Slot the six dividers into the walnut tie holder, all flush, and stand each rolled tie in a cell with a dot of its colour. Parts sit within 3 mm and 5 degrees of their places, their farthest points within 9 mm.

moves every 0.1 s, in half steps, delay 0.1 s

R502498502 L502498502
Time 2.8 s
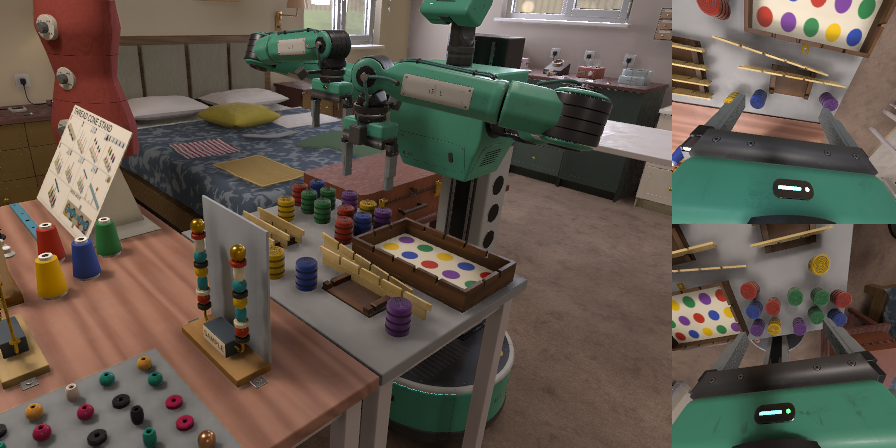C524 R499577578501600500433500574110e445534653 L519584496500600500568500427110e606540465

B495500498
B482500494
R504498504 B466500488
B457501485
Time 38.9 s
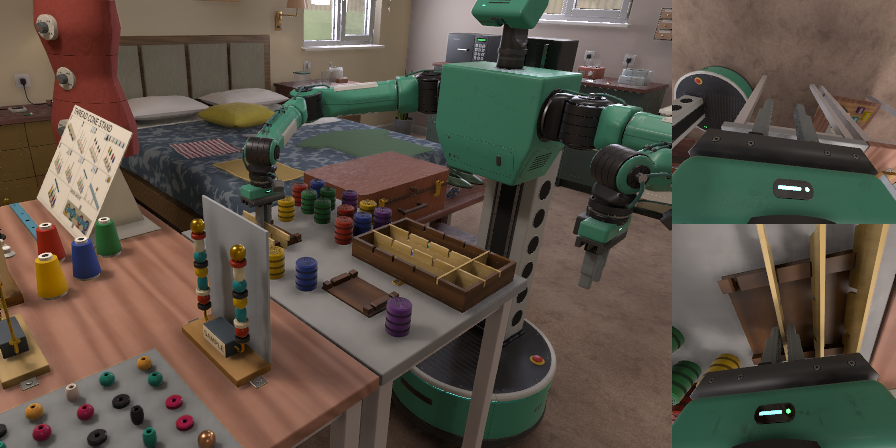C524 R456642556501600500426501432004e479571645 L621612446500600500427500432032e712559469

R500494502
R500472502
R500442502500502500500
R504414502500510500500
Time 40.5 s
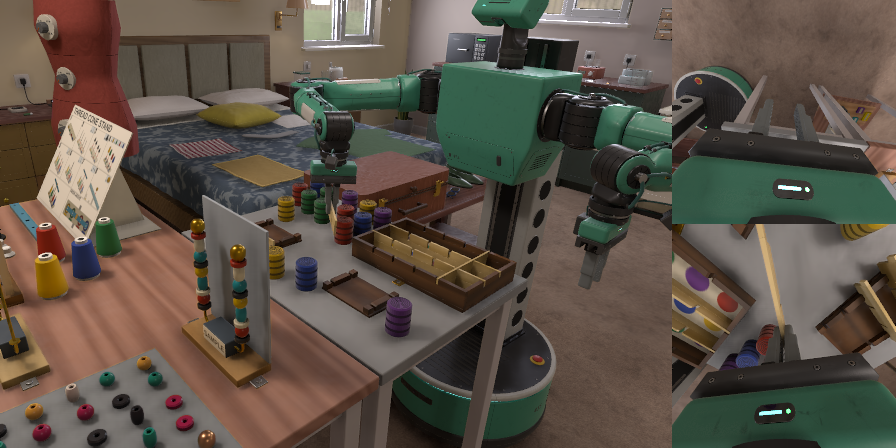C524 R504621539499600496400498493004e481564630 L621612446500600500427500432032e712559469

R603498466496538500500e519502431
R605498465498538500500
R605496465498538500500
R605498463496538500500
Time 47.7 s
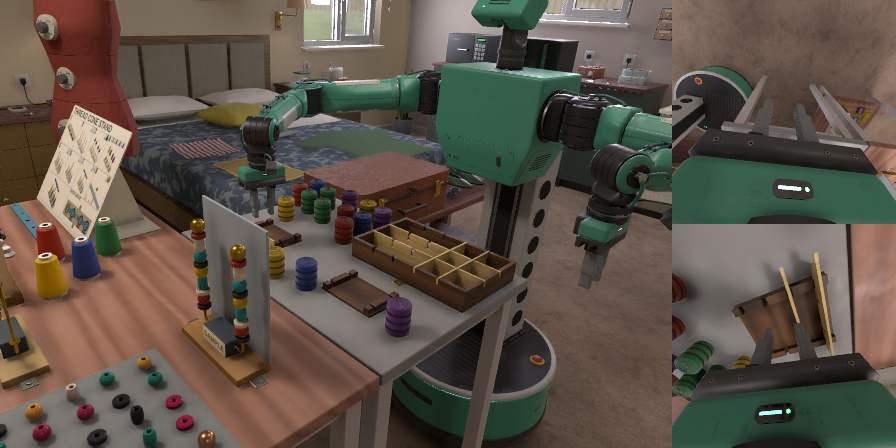C524 R455626545501600500418501443032e480565635 L621612446500600500427500432032e712560469

R468498511500482500500
R490498504
hold
hold
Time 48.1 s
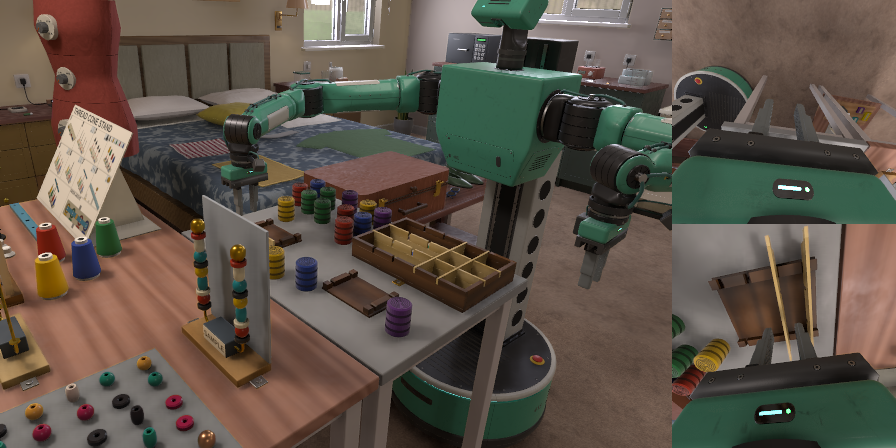C524 R446627548502600500427501432032e480565634 L621612446500600500427500432032e712560469

R502522502
R502546502498498502500
R502562502
R502560502
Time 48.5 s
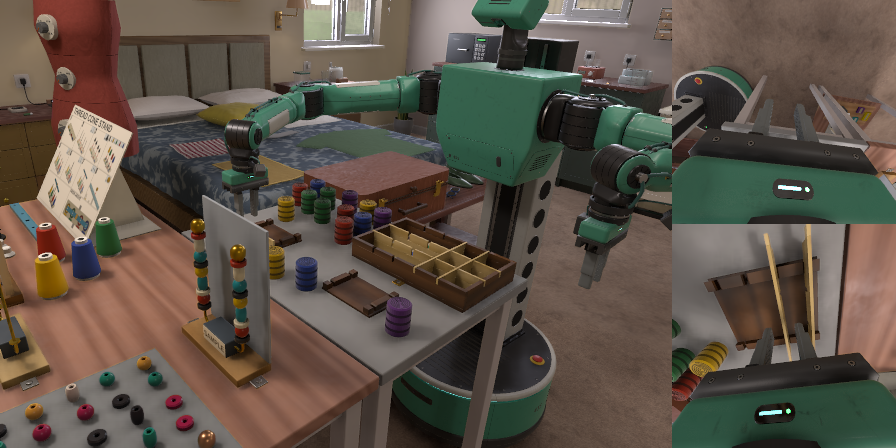C524 R447631548501600500427501432032e480567634 L621612446500600500427500432032e712560469

R502548502e503518488
R502530504
R500510504
hold
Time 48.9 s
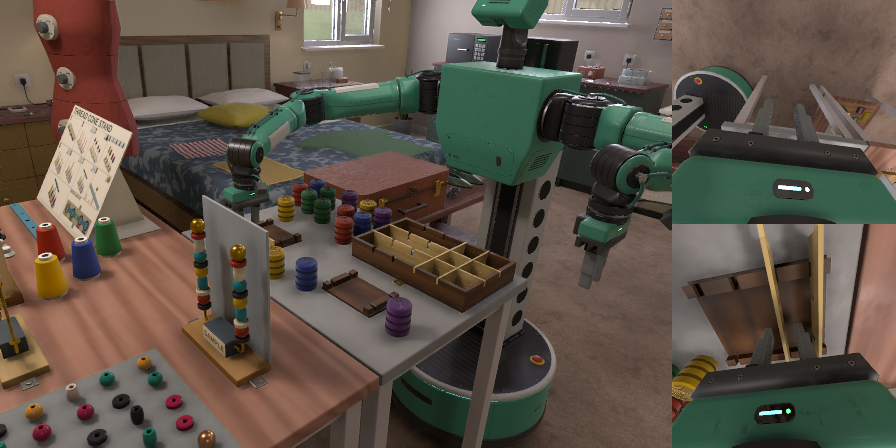C524 R447642548501600500427500432032e481571634 L621612446500600500427500432032e712559469

R500498502
R500498502500500500468
hold
hold
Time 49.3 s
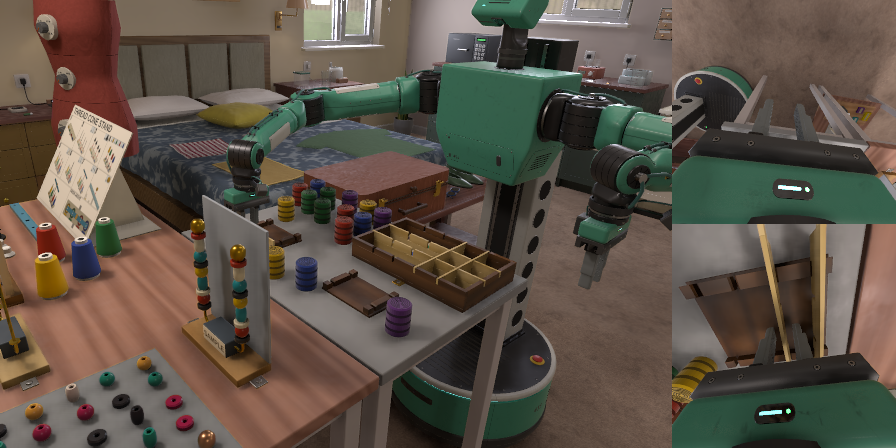C524 R447642548501600500427500432014e481572634 L621612446500600500427500432032e712559469

hold
hold
hold
R500484502
R500458502
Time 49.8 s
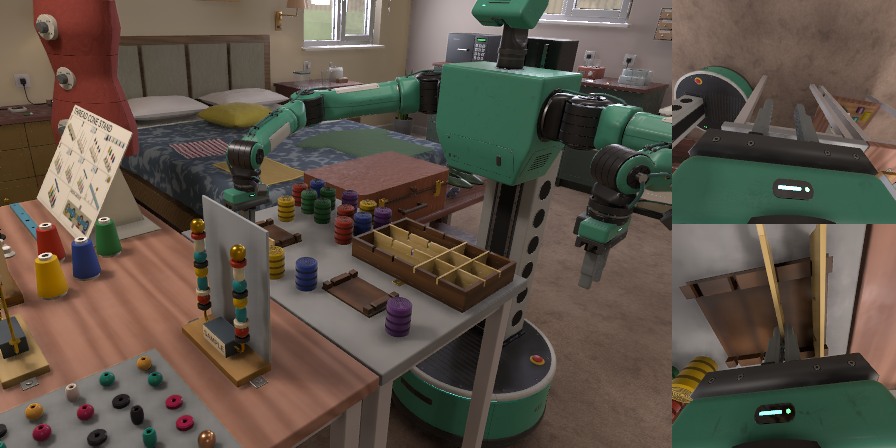C524 R447642548501600500427501432004e481572633 L621612446500600500427500432032e712559469

R502428502500504500500
R506406500498512500500
R528414497498522500500
R562442491498530500500e496472506
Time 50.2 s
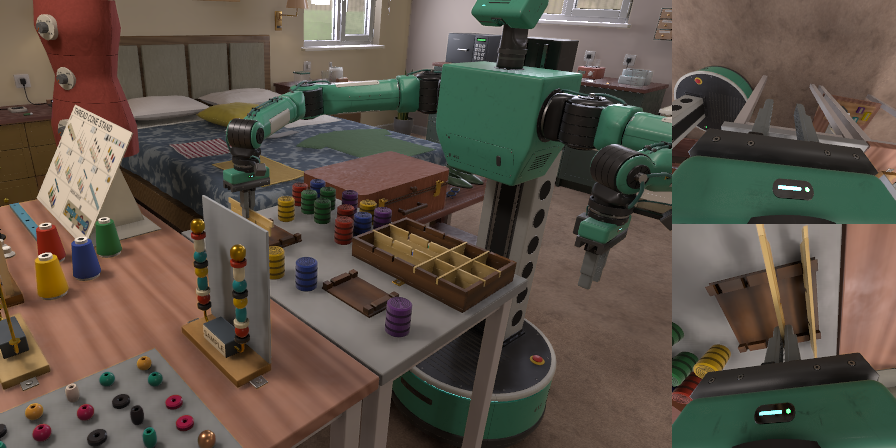C524 R447629548501600499424500435004e480566635 L621612446500600500427500432032e712559469

R587474486498536500500
R601490484498538498500
R603496482498538498500
R603498482498538498500
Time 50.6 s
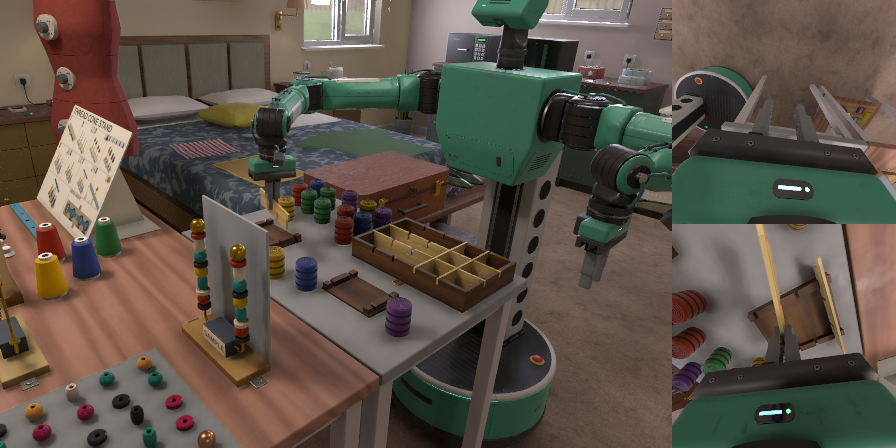C524 R463621545500600498410499455004e479563638 L621612446500600500427500432032e712559469

R603500482498538498500
R603500484498538498500e503500478
R603498484498538500500
R601498484498538500500
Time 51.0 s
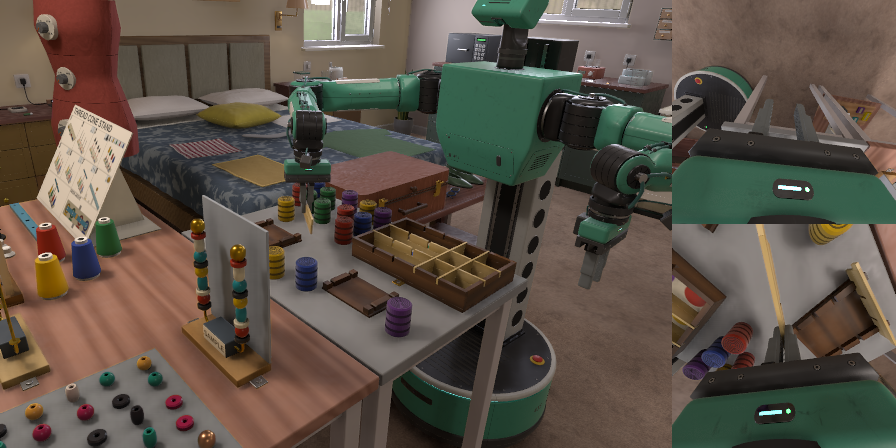C524 R488621540499600497401499485004e480564635 L621612446500600500427500432032e712559469

R603498482496538498500
R601498482496538498500
R601498484498538500500e512504449
R603500484498538500500e514500445
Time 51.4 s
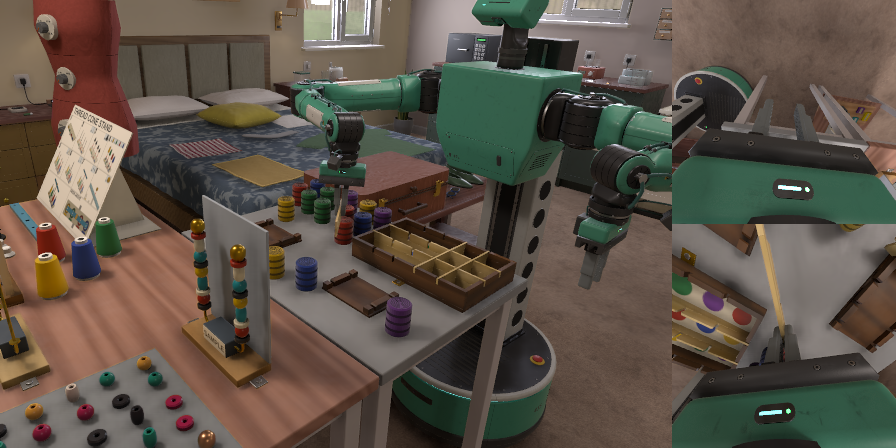C524 R510621536498600495401499513004e481565628 L621612446500600500427500432032e712559469

R601498482498538500500e516500443
R601498482496538498500
R603498484496540498500
R603500484498540500500
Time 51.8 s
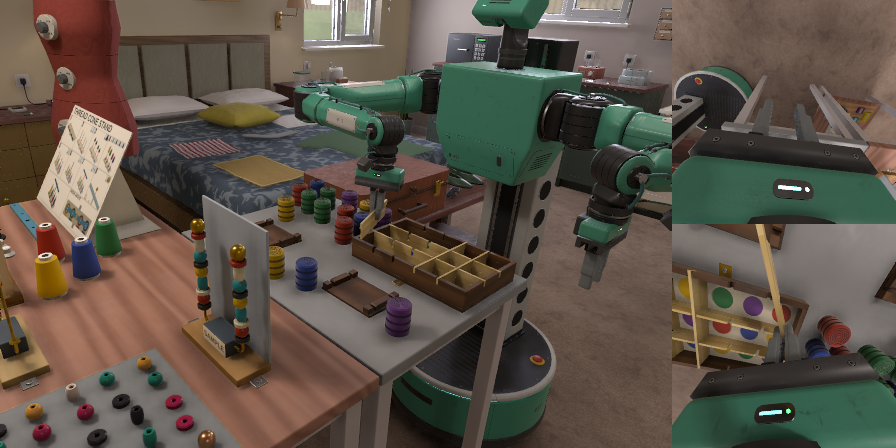C524 R532621532496600494409499540004e485565616 L621612446500600500427500432032e711559469

R599504484498538500500
R597514484496538500500
R583520486496536498500
R566520489498530498500e530516453
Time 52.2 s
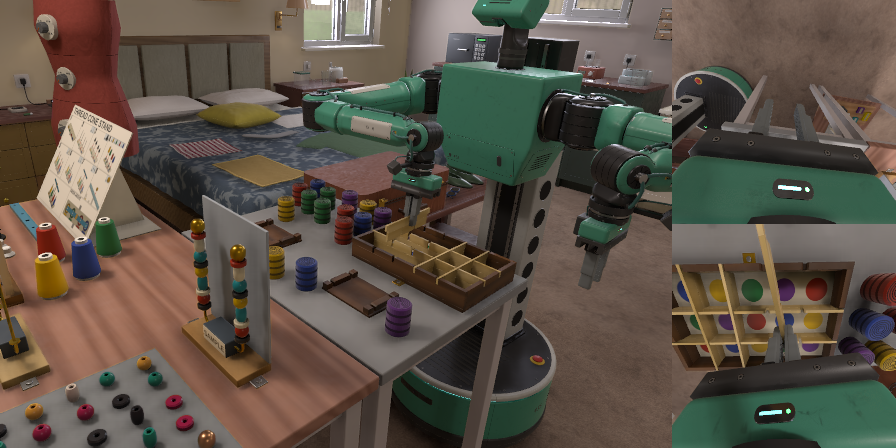C524 R550622529495600494421499562004e492568601 L621612446500600500427500432032e711559469

R542516494498522500500e523510467
R518506499e509504486
Re502504498
R500498504500500498500
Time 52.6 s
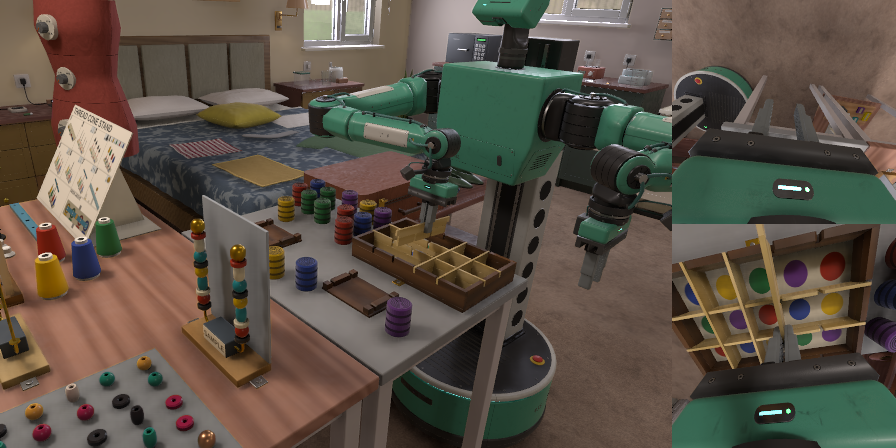C524 R560626527494600494432500574004e496570594 L621612446500600500427500432032e711559469

hold
R500500502500500500500
hold
hold
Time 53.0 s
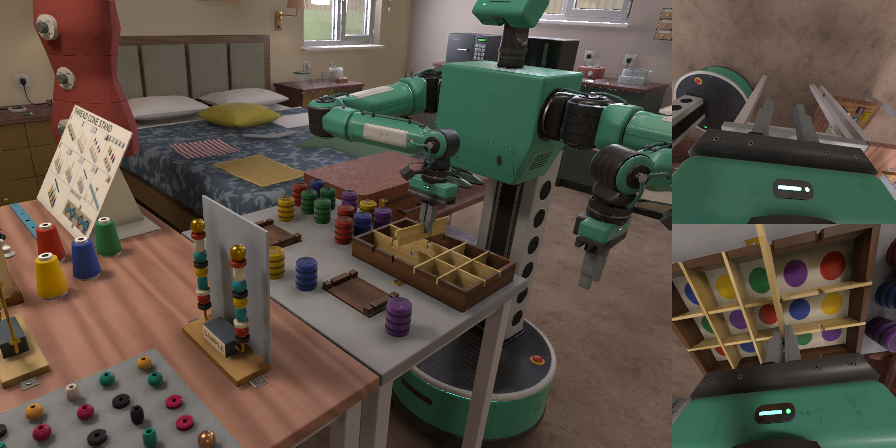C524 R560626527494600494432500574004e496570595 L621612446500600500427500432032e711559469

R498498504
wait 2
R500498502
hold
R500500502
R500512502
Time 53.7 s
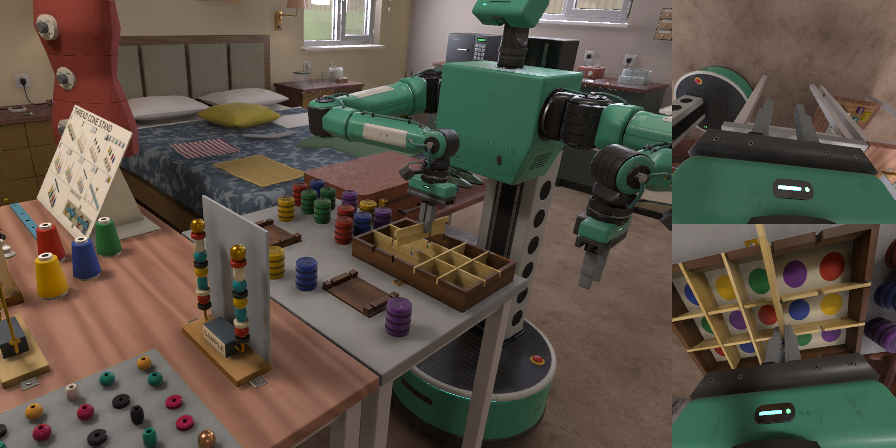C524 R560626527494600494432500574004e496570595 L621612446500600500427500432032e711559469

R500526500
R500534502
R502530502
R504522506
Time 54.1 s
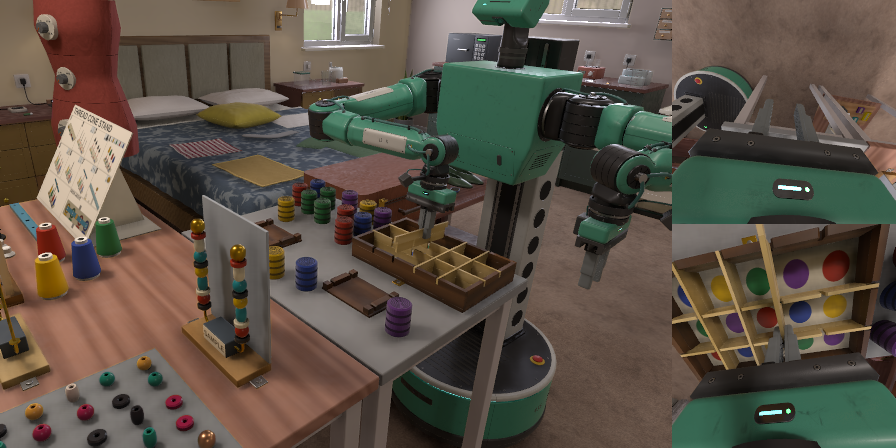C524 R560631527494600494432500574004e497573595 L621612446500600500427500432032e711559469

R506516510
R506516508502500498500
R502518504506500494500
R498522500510500490500
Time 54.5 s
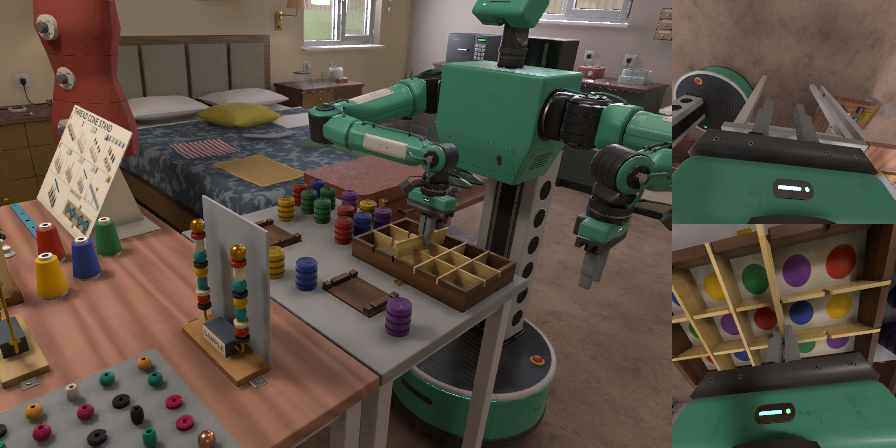C524 R560634527494600494432500574004e497576595 L621612446500600500427500432032e711559469

R498524500510500490500e502514500
R498522500
R498518500502500498513
hold
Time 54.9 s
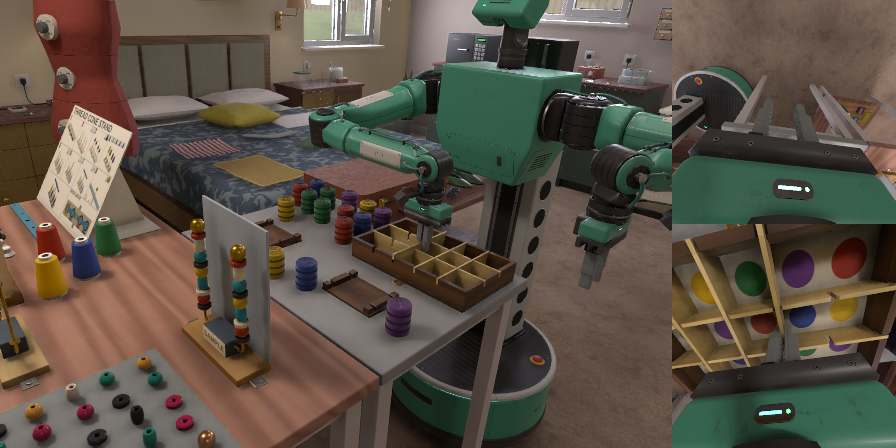C524 R560639527500600500433500574004e497578595 L621612446500600500427500432032e711559469

R500504502
hold
R500490502
R494450496
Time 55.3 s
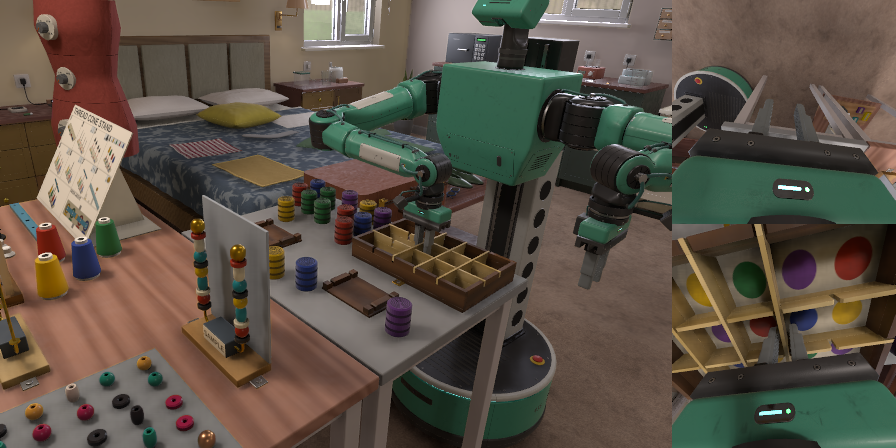C524 R560641527501600501433500574017e497579595 L621612446500600500427500432032e711559469

R488414493
R492426494
R498464500500500500483
R500494502
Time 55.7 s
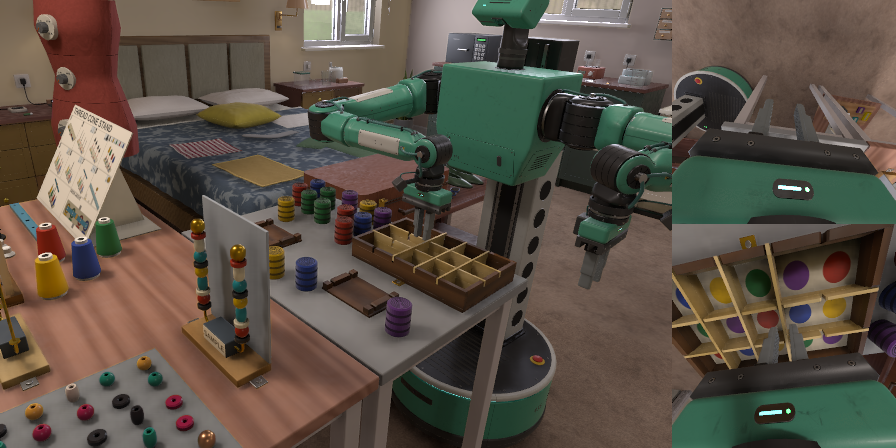C524 R558629526500600500433500574017e496573595 L621612446500600500427500432032e711559469

R500506502
R500520502
R500528502
R500532502
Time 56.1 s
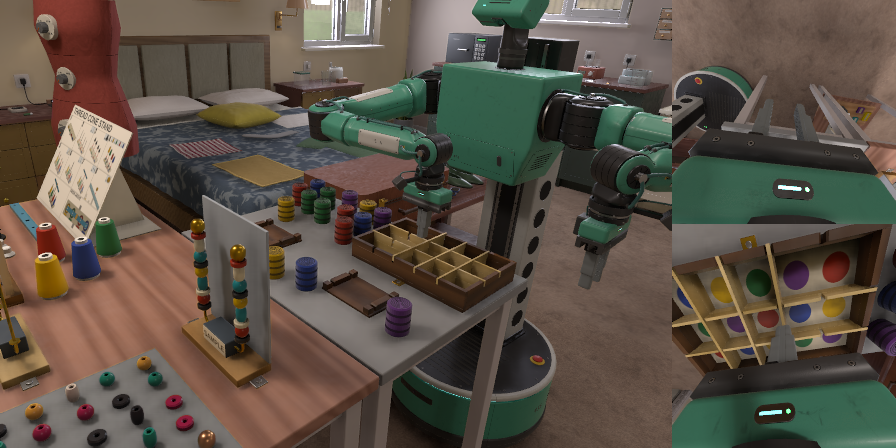C524 R558628525501600501433500574000e497574595 L621612446500600500427500432032e711559469

R500532502e502510500
R500532502e502510500
R500532504
R500534504
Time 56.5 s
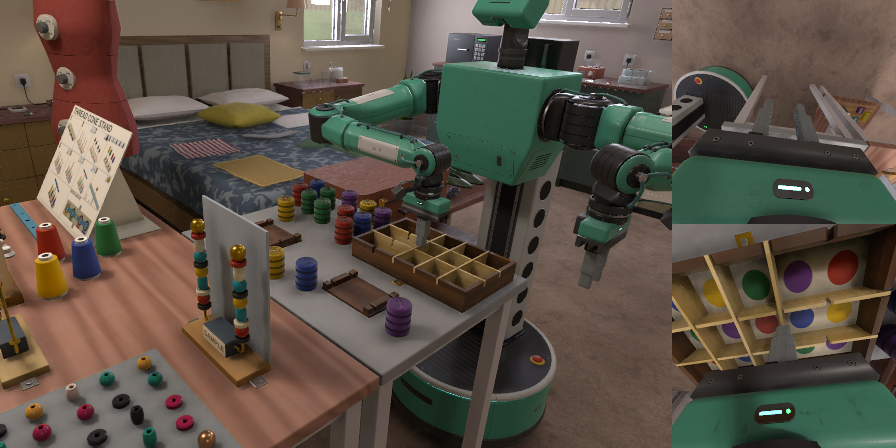C524 R558634525501600500433500574000e497575595 L621612446500600500427500432032e711559469

hold
hold
hold
R498496504
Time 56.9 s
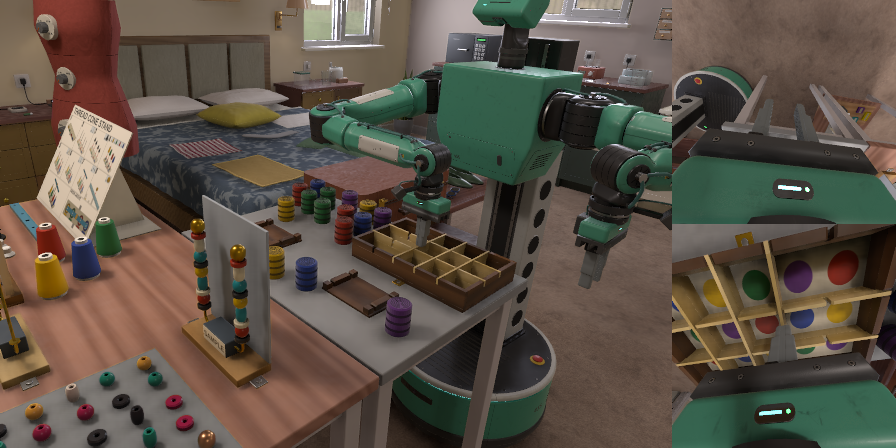C524 R558634525500600500433500574000e497576595 L621612446500600500427500432032e711559469

R492462504500504500532
R464444506498518500500
R430450513498532500500
R405474516500538500500
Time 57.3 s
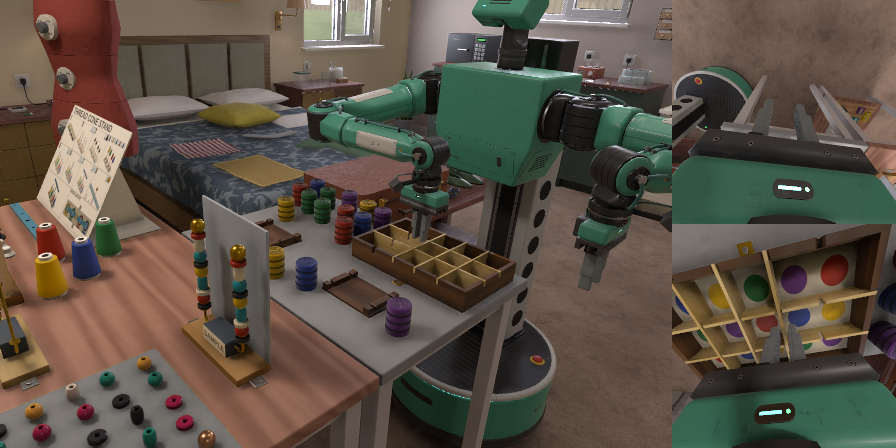C524 R555629525500600500437500577024e495573597 L621613446500600500427500432032e711559469

R395490515500540500500
R392498513500540500500
R392498511500540500500e476492551
R394498513500540500500
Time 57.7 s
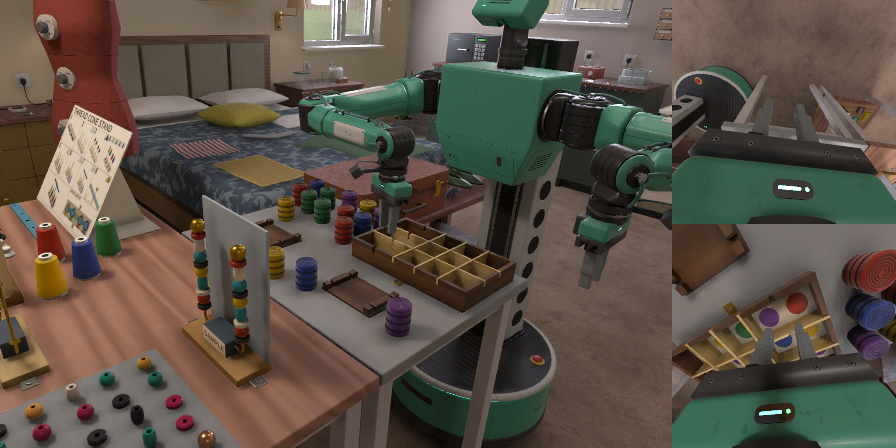C524 R533626528501600500461500592032e488571609 L621612446500600500427500432032e711559469

R394498513500540500500
R393500515500538500500
R393500515500538500500
R393500515500540502500
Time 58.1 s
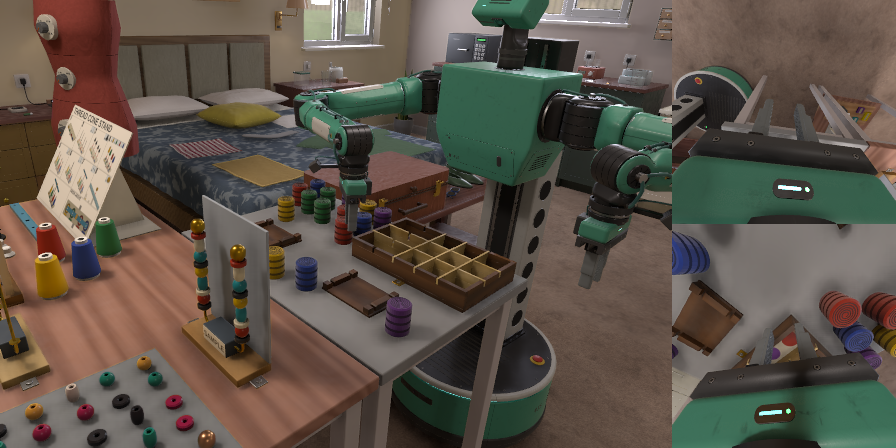C524 R511626530501600501489499599032e484571619 L621612446500600500427500432032e712559469

R394498513500540502500e493492524
R392498513500538502500e495490518
R390498513498540500500
R392500513498540500500
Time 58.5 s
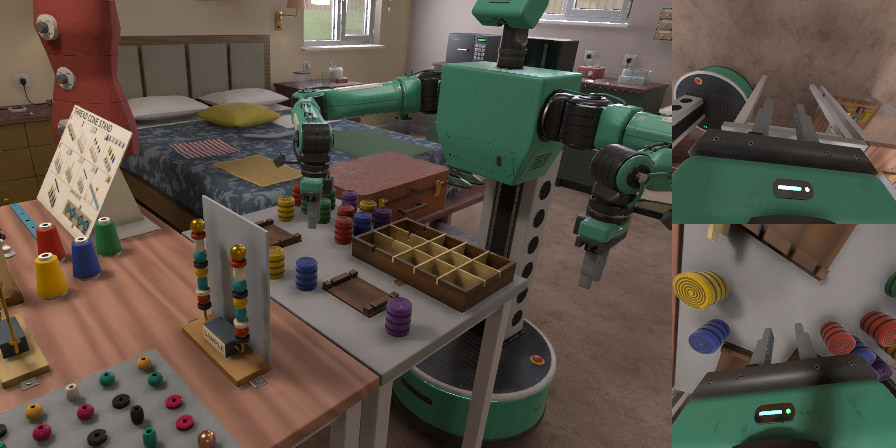C524 R488626532501600501518499598032e482569624 L621612446500600500427500432032e712559469

R396498512500538502500
R394498513500538502500
R394498513500540502500
R396498512500540500500
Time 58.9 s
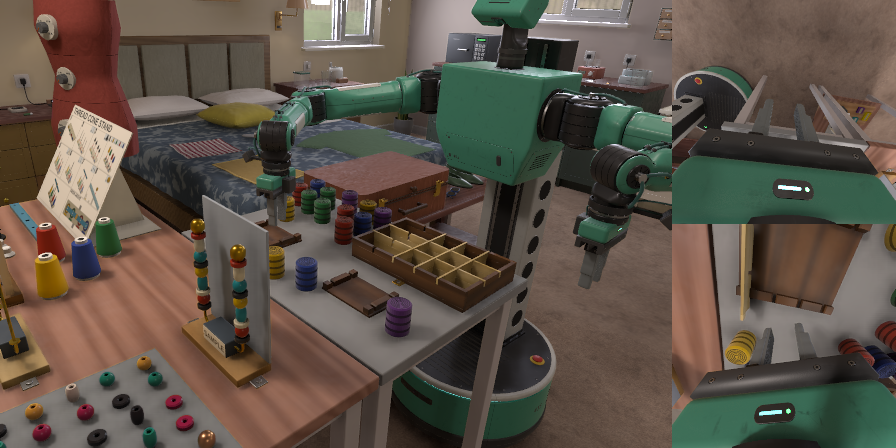C524 R465626534501600501546499589032e482569625 L621612446500600500427500432032e712559469

R404498512498538500500e507492468
R420498509498534502500
R442496508500528502500
R472498505500516502500
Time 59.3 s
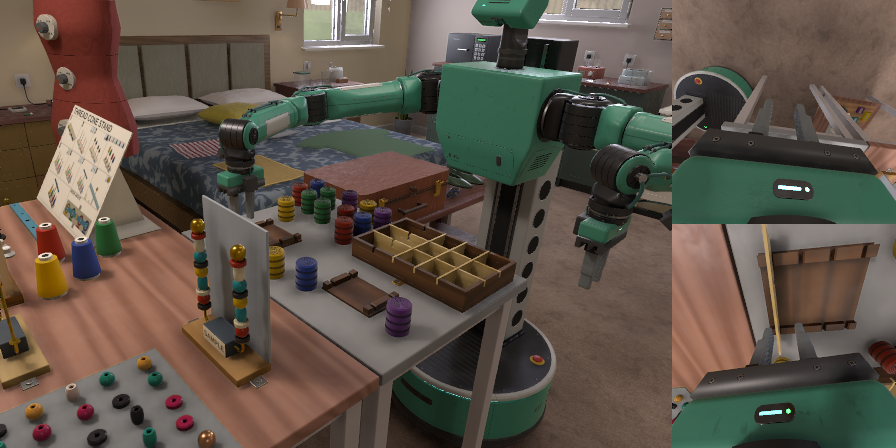C524 R444627536502600500569498573032e484568620 L621612446500600500427500432032e712559469

R492498502
hold
hold
hold
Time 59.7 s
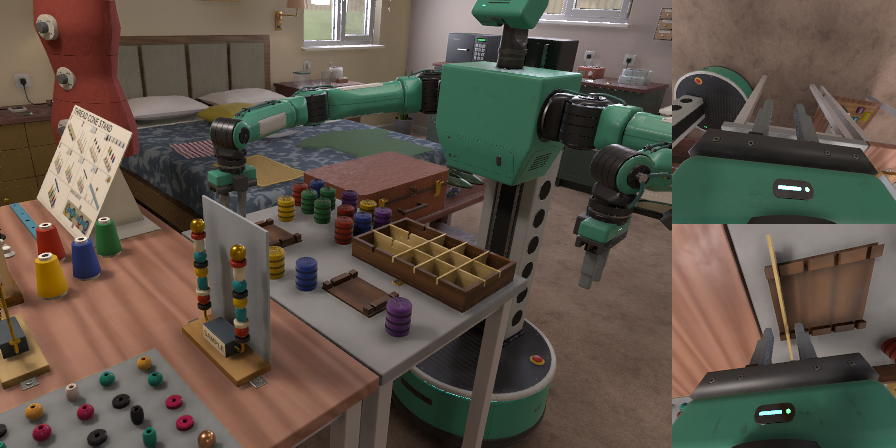C524 R441627536501600501574499568032e484568618 L621612446500600500427500432032e712559469

R500522504
R500546506
R502560504
R502560502
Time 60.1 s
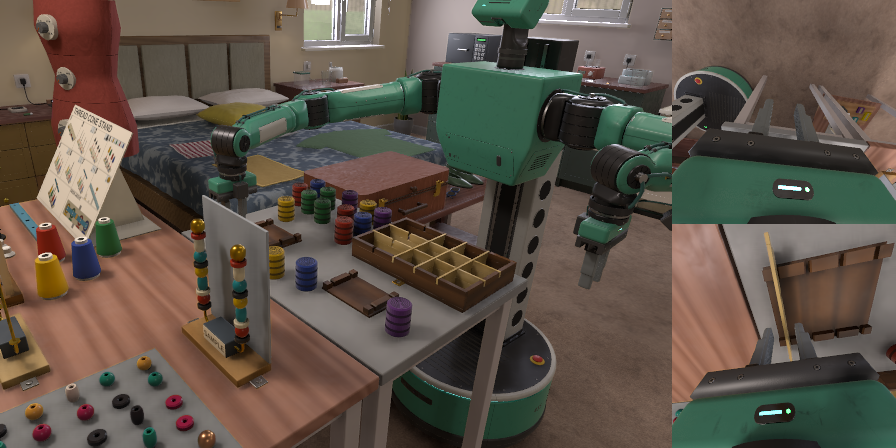C524 R441633537501600501574499568032e484570618 L621612446500600500427500432032e712559469

R502546502
R500532504
R500512502
hold
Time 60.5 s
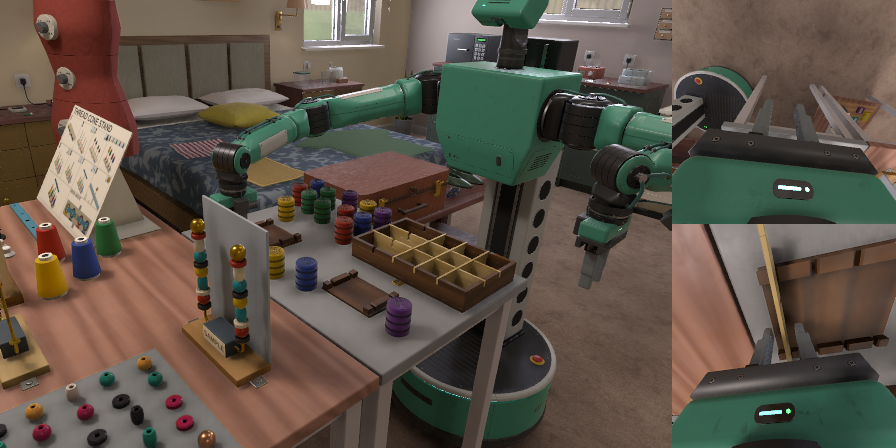C524 R441642537501600501574499568032e486576617 L621612446500600500427500432032e712559469

R502498502
R502498504500500500468
hold
hold
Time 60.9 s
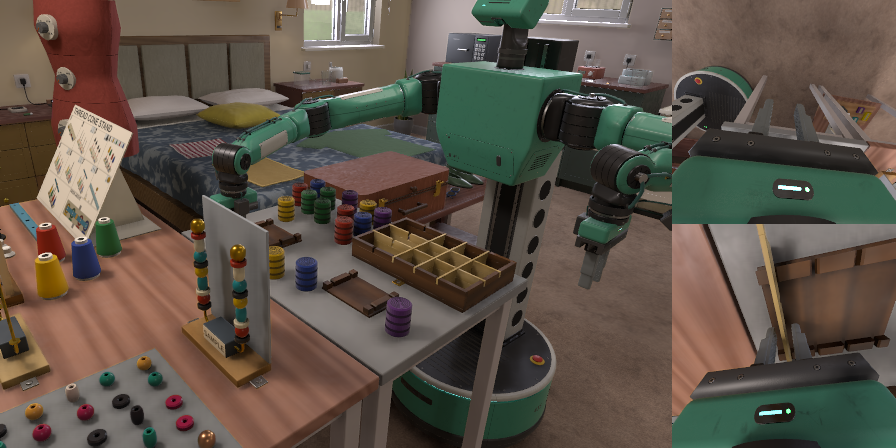C524 R441642537501600501574499568012e486576617 L621612446500600500427500432032e712559469

R500498502
R500494502
R500470502e500484498
R502442502e496468502
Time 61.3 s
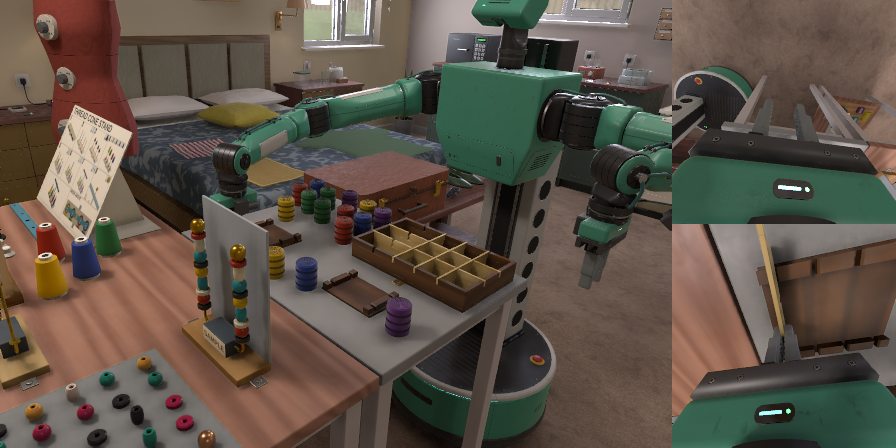C524 R441642537501600501574499568004e486576617 L621612446500600500427500432032e712559469

R504418504500492500500e494458504
R510412506500484500500
R538430504500474502500
R570456503500466502500
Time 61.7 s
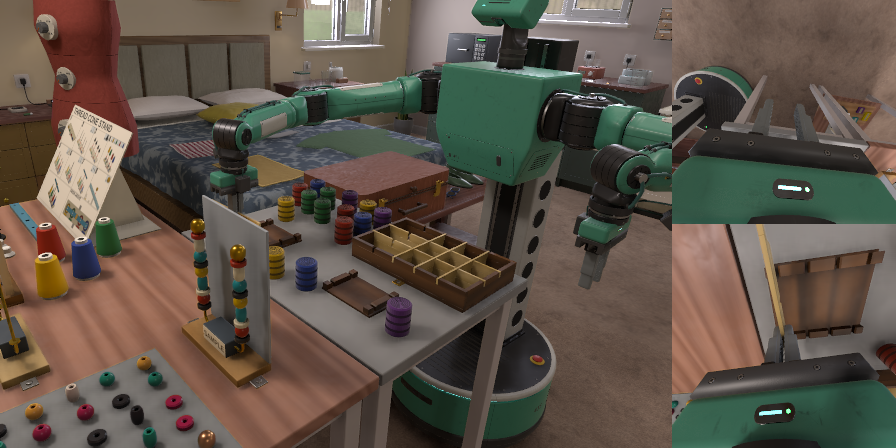C524 R442625537500600500568499573004e484568619 L621612446500600500427500432032e712559469

R590480504500462502500
R596492504500462502500e493502532
R600500504500462500500e495500522
R600500504500462500500
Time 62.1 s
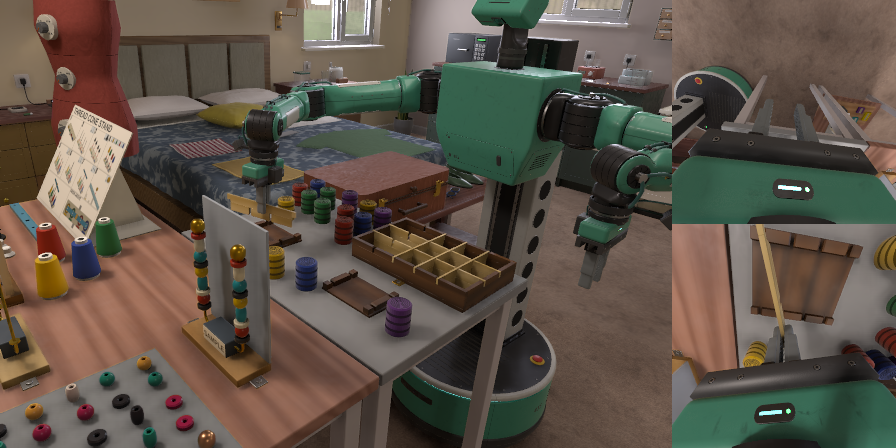C524 R461621537498600500546501589004e481566628 L621612446500600500427500432032e712559469

R598500504500462500500
R598500504500462502500
R600500504500462502500
R600500504500462502500e502500490
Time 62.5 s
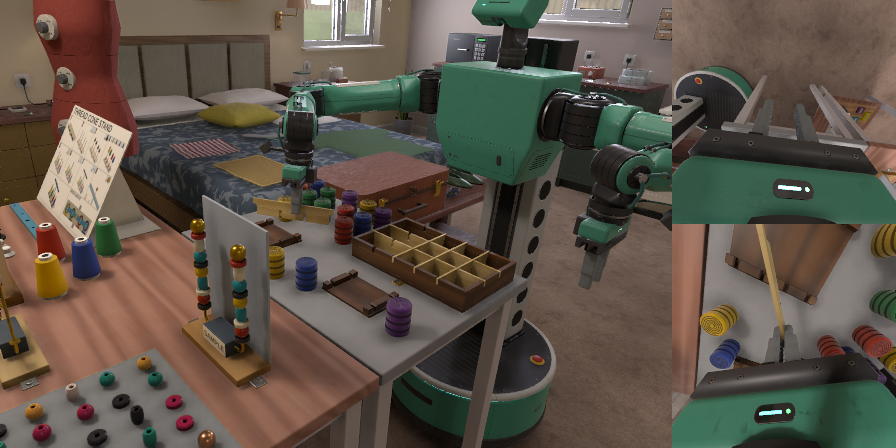C524 R482621537496600499519502598004e481567631 L621612446500600500427500432032e712559469

R600500504502462500500e503498484
R598498502500462500500e503502484
R598498504500462502500e505504478
R598500504500462502500e505502476
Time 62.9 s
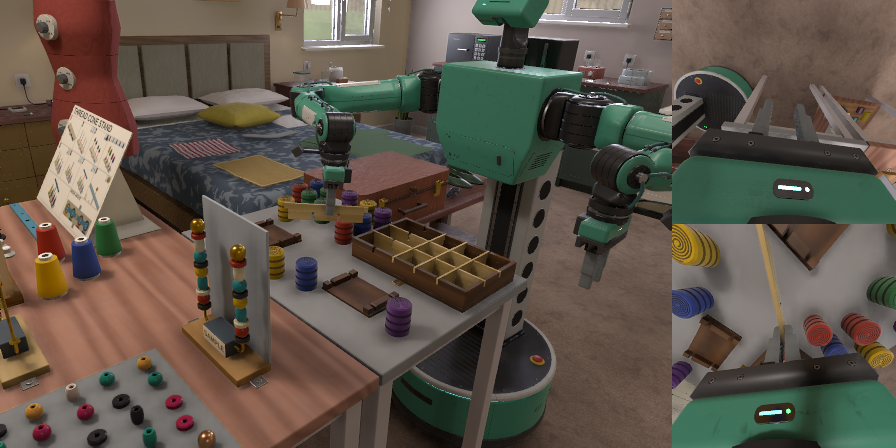C524 R503621538496600498491502600004e481567629 L621612446500600500427500432032e712559469

R598498504500462502500
R598498504500462502500
R598498502500464502500
R598502502500464502500
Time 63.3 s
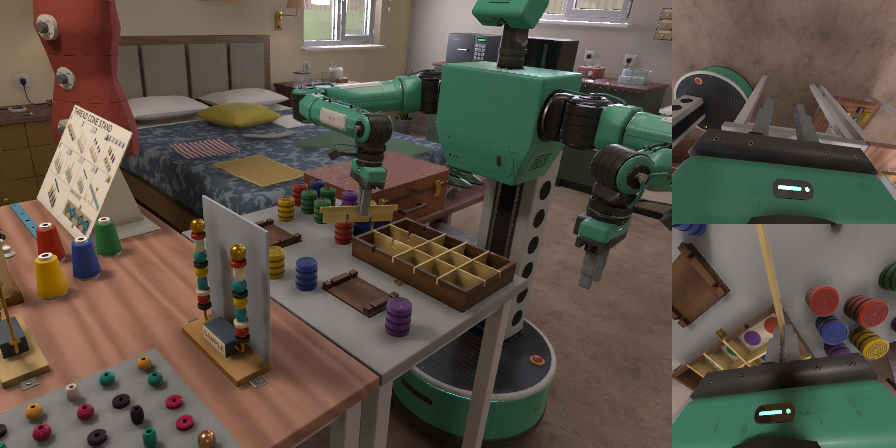C524 R521621538494600497467501594004e483567623 L621612446500600500427500432032e711559469

R594510504500462502500
R590518504500462502500e516508455
R574522503500466500500e518508457
R556520502500472500500
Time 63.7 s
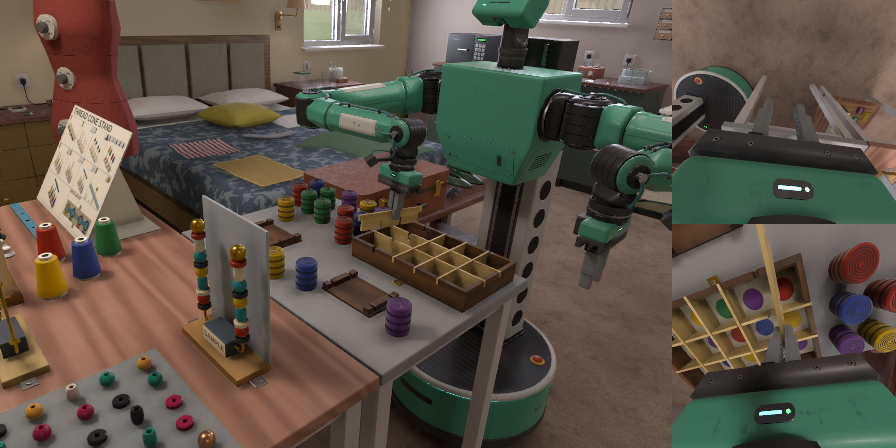C524 R543624539494600495440500580004e486568613 L621612446500600500427500432032e711559469

R530512503500486500500
hold
R500498504500500500500
hold
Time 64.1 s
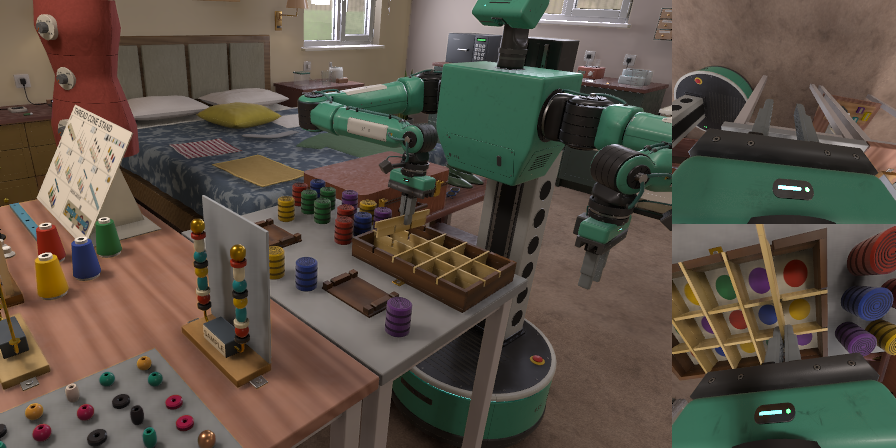C524 R549626539494600494433500574004e488570609 L621612446500600500427500432032e711559469

hold
hold
R500512502
R500528502
R500534502
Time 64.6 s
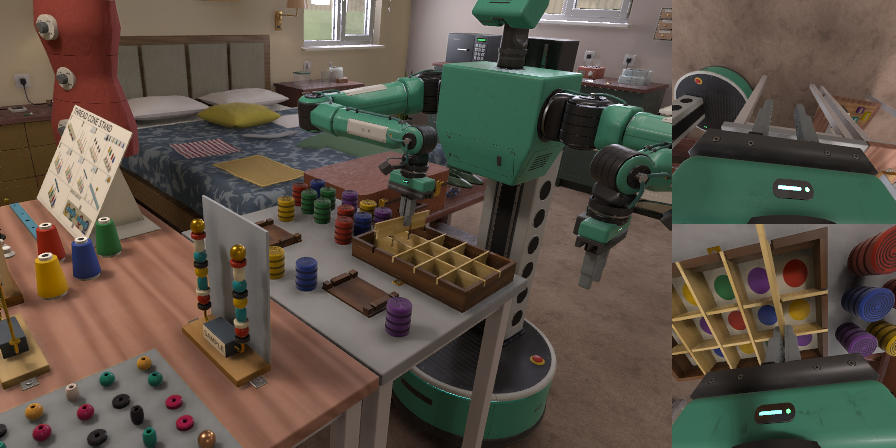C524 R549628539494600494432500574004e488570609 L621612446500600500427500432032e711559469

R500530502
R502522506
R506516510
R506516508502500498500
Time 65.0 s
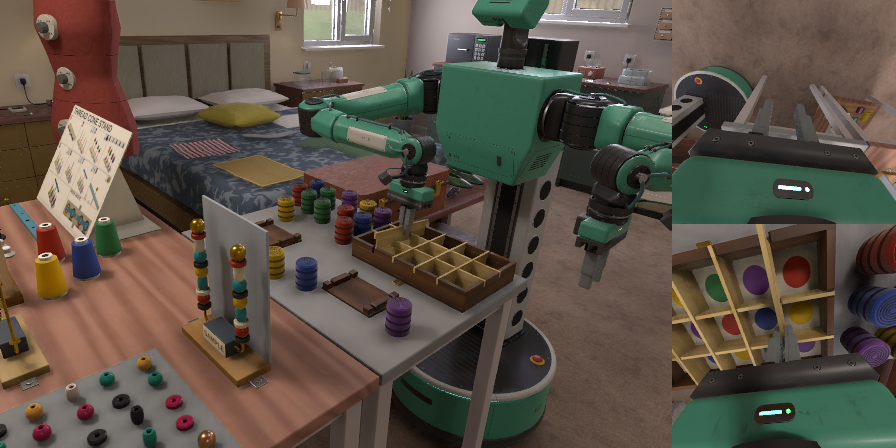C524 R549634539494600494432500574004e489574609 L621612446500600500427500432032e711559469

R502518504506500494500
R500522502508500490500
R498524500508500490500
R498520500506500494500
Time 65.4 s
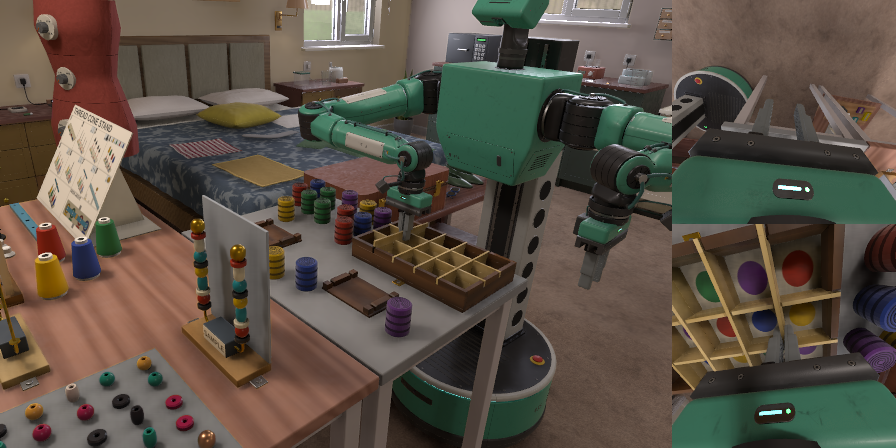C524 R549637539498600497433501574004e489577610 L621612446500600500427500432032e711559469

R498516502504498498513
R500510502
hold
R500498502
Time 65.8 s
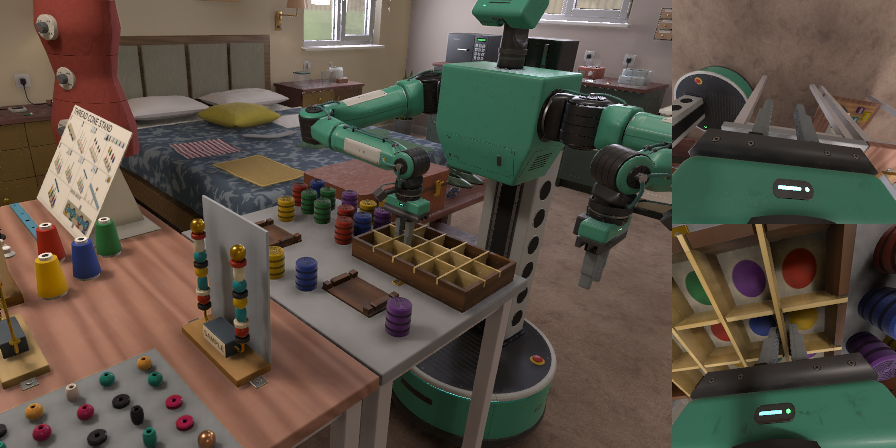C524 R549641539501600501432500573017e489579610 L621612446500600500427500432032e711559469

R498490502
R492450496e496470496
R488414491e494446492
R492426492
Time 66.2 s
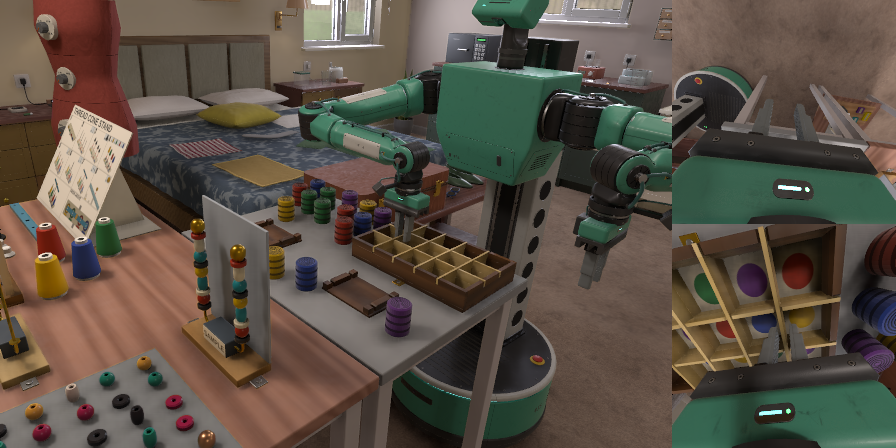C524 R548634538501600501432500573017e489577610 L621612446500600500427500432032e711559469

R498466500500500500483
R500494502
R500508504
R500520504
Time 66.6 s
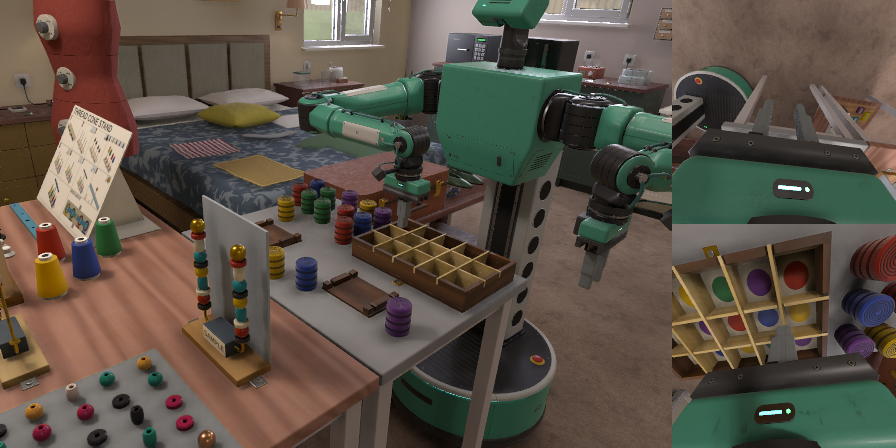C524 R547628537501600500432500573000e488571609 L621612446500600500427500432032e711559469

R500528502
R500532502
R500530502
R500532502
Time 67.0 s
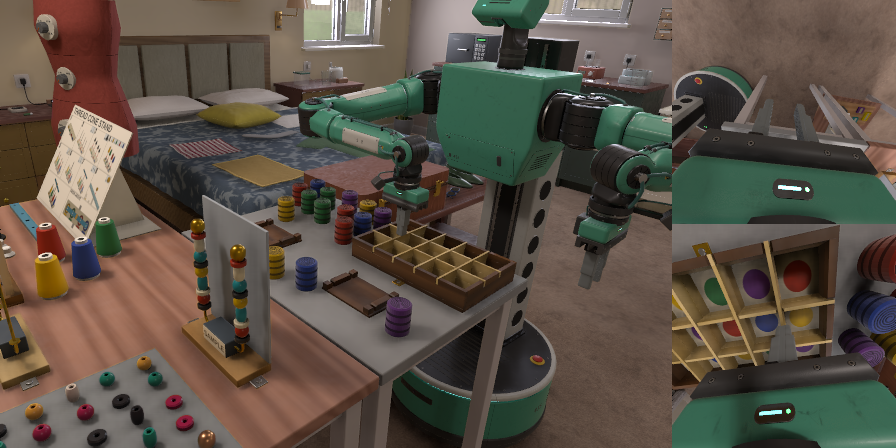C524 R547633537501600501432500573000e489574609 L621612446500600500427500432032e711559469

R500532502
R500534504
hold
R500536504
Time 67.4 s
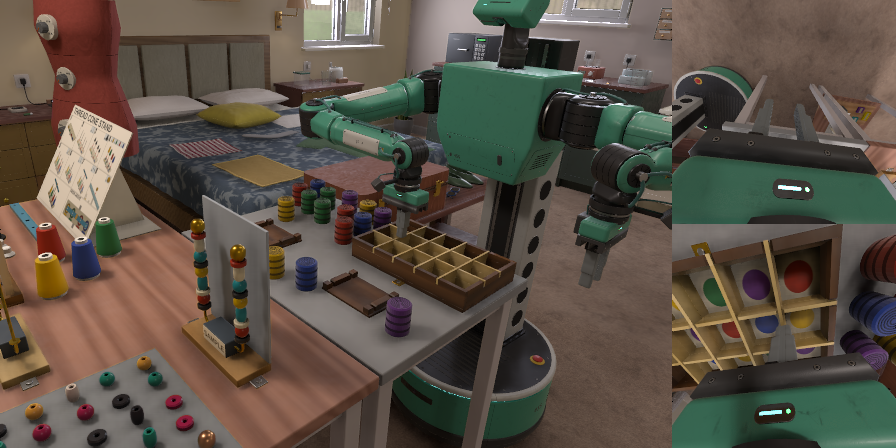C524 R547634537501600500432501573000e489575609 L622612446500600500427500432032e711559469

hold
R500530504 L494498502500500500540
R500502504 L474500509500500500540
R498470508500498500500 L453502518500500500530
